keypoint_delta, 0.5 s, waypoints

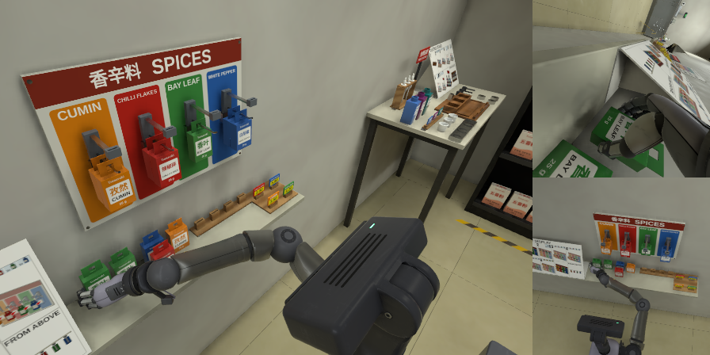R -373 684 459, -64 51 57, -67 0 -74, 54, tips 13 6 105, 18 73 106, 4 73 106, -11 73 102. Base. Camera 1522, 3 58 81, 100 -4 0

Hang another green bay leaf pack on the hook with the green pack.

R617400541492499491511499513t500509500i500496500m500496500r500498500 B500500500
